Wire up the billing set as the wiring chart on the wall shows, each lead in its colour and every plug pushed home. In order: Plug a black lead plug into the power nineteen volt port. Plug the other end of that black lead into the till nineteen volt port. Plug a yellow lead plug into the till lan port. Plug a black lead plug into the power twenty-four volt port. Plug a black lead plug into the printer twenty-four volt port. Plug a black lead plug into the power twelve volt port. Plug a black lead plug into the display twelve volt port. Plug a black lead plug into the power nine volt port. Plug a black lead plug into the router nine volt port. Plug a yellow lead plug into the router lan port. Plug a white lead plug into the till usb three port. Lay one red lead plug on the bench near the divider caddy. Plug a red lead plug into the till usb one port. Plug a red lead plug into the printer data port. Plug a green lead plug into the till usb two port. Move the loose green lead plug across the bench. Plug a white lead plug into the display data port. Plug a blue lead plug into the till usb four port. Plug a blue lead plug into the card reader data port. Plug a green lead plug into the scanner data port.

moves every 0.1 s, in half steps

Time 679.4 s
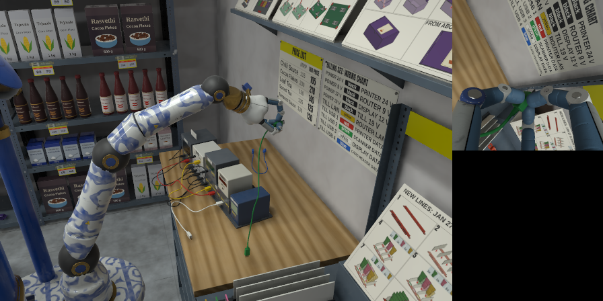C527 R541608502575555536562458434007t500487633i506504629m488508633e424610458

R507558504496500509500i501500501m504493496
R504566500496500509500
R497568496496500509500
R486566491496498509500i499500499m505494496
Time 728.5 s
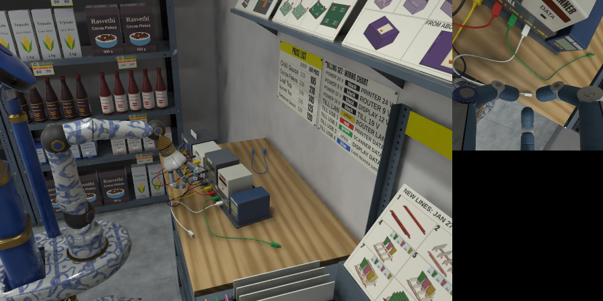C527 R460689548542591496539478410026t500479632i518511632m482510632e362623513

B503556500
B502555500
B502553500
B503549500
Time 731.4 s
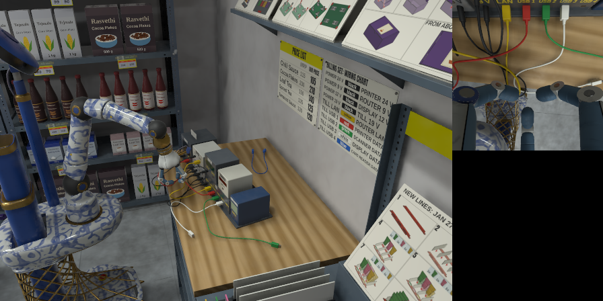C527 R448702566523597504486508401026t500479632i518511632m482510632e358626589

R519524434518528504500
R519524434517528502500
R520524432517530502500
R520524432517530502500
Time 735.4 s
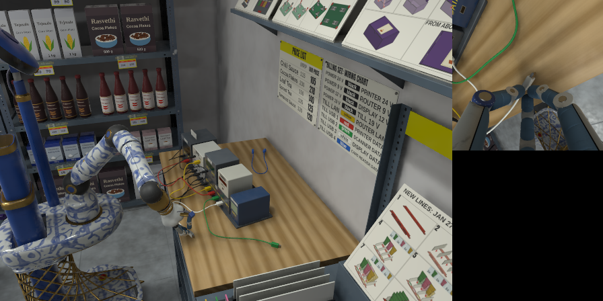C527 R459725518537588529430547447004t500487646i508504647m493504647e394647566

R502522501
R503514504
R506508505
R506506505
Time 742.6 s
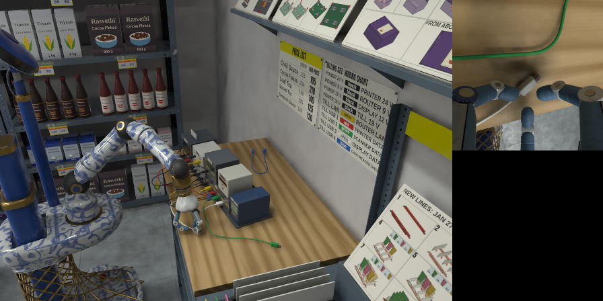C527 R465728524515596477468483407027t500478633i519511633m482511633e396650591

R510482507495476524500
R510492507496476527500
R509492504495476529500
R509490504496474527500
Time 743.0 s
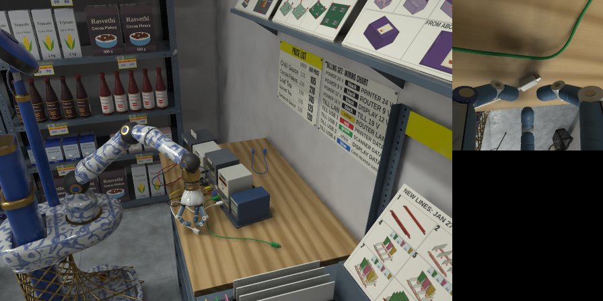C527 R467724525500597475490475404027t500478633i519511633m482511633e401655589

R510492507496474527500
R509492504496476527500
R511492505496476527500
R508494506496478527500
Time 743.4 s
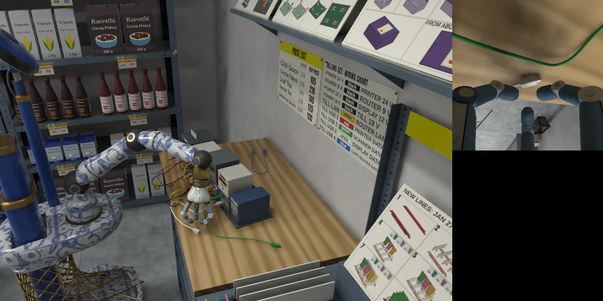C527 R469722527485594470515472405027t500478633i519511633m482511633e407662585

R508494506496480527500
R509494504498482523500
R507494504499484520500
R505496504498488517500
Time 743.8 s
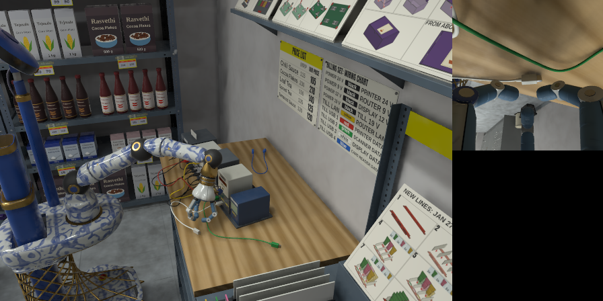C527 R470721528475590466531474409027t500478633i519511633m482511633e412670580

R504498502498492513500
hold
R500500500
R499500502502500501500
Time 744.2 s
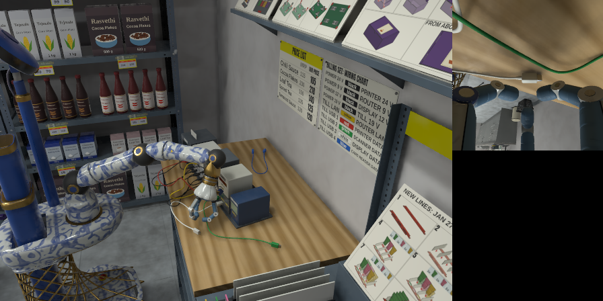C527 R470720528470588464537476410027t500478633i519511633m482511633e413673578

hold
hold
R500498500t500507503i492496502m508496502
Rt500509507
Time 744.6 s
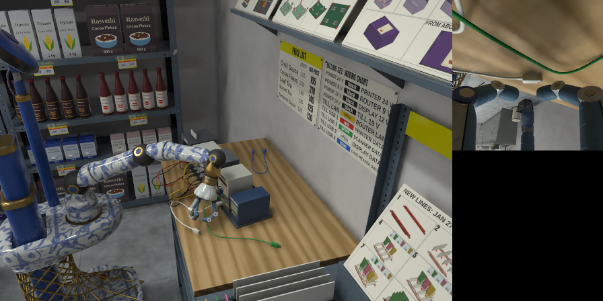C527 R470720528469588464538477410025t500480633i518510633m483510633e413674578

Rt500510506i492495502m508496502
Rt500513502i492495501m508495501
Rt500513499i492495501m508495501
Rt500509500i492495501m506496502
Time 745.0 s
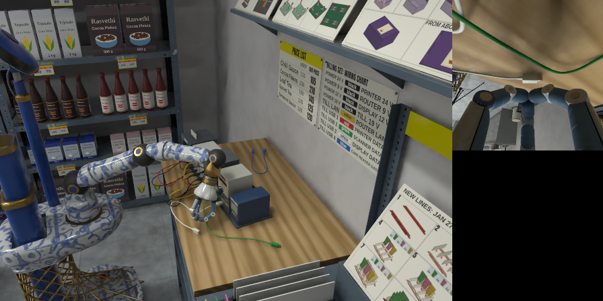C527 R470720528469588464538477410000t500494639i508505636m492505636e413674577

Ri492495500m503498502
Rt500504499i492495500m500499503
Rt500504499i494496501m499500504
Rt500504499i496497502m499500504
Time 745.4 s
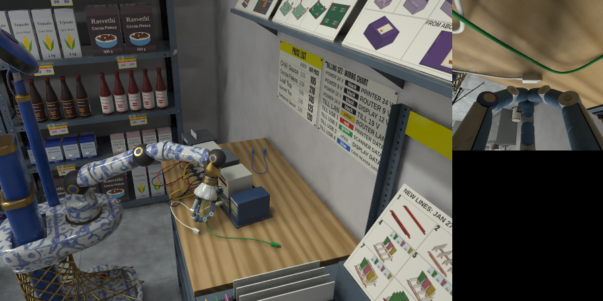C527 R470720528469588464538477410000t500494643i506504641m492505642e413674577

Rt500502501i498498503m498501504
Rt500500502i500499503m497501504
R500502500t500499502i501500502m498501502
R501516498500502500500
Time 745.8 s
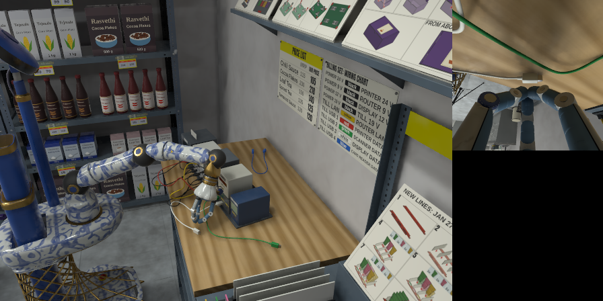C527 R470721528469588464538477410004t500492646i507504646m489506646e413674578

R503530499
R501532498500502500500
R498524499
R497514496
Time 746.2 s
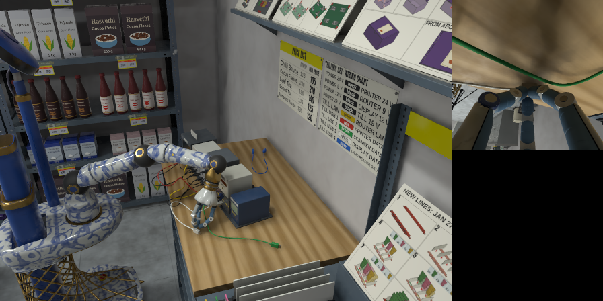C527 R471727528469588465536477410004t500492647i507504646m489506646e414675578

R495508493
R496506494
R496506498
hold
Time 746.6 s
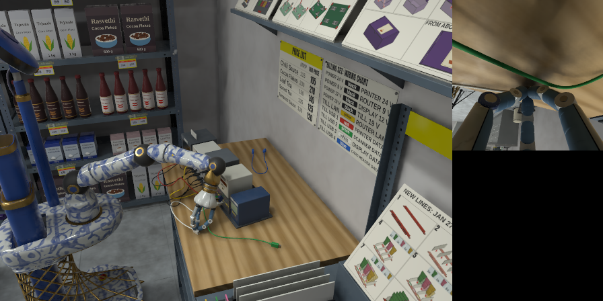C527 R470728527469588465536477410005t500492647i507504646m488507647e414675579

hold
Rm502498500
Rm502497500
Rm504496500
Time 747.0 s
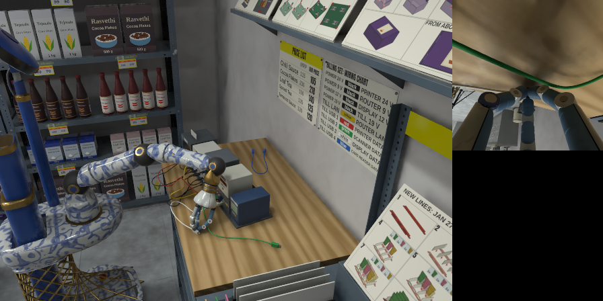C527 R470728527469588464536476410006t500492647i507504646m487508647e414675580

Rm505495498
R499500497508500493500m506494497
R496498494522500482500m507493495
R493496492529500476500m507494495
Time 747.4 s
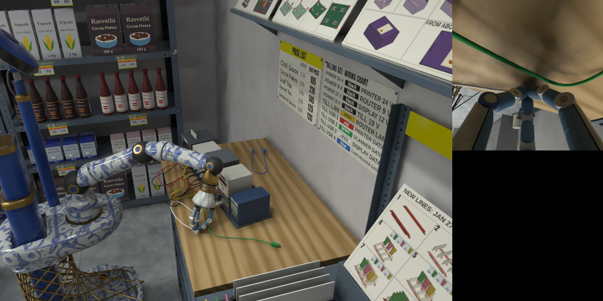C527 R469728526475592471535480408004t500492647i508504646m489506647e412670579

R491498491530500475500e471446490
R492498489528500474500i498500501m504497497
R492498489530500475500t500502500i497501501m502500499
R492500489530500475500t500503499i495501500m499503501
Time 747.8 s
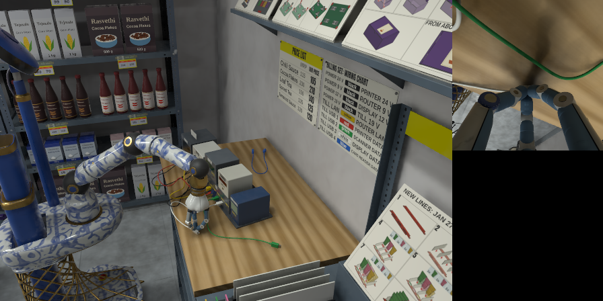C527 R468727525493599492533495406002t500491647i508503647m491504644e405659576

R492500489530500475500t500504499i494502500m496506504
R492502489528500476500t500503499i494502498m494508505
R492502489528500476500t500500499i495502497m495508505
R494502490523500480500t500499500i502499499m502498499
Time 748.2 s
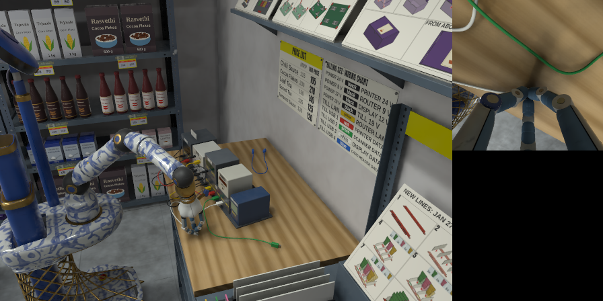C527 R467727523511599513533508406006t500493647i505506647m485511649e399652568

R494500490515500487500m505494496
R495498493m504495497
R494498495m501499499
R495500493
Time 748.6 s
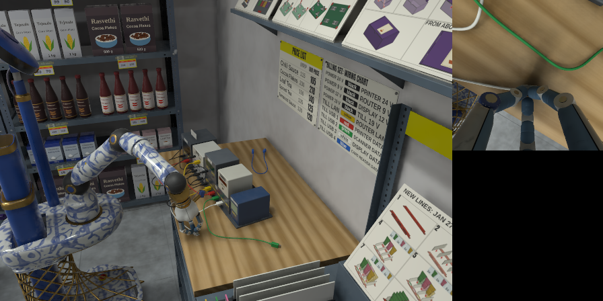C527 R466727522517597519533513407004t500492647i507505647m489506646e397650565

R495504493
R497506496492500507500
R500506500483500516500
R501504503482498523500
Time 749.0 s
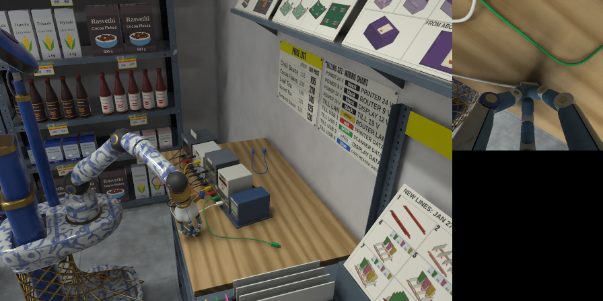C527 R465728521512598514533509406004t500492647i507505647m489507646e399652567

R502502501487498527500i499499500
R502504501494500522500i499498500
hold
Ri499499500
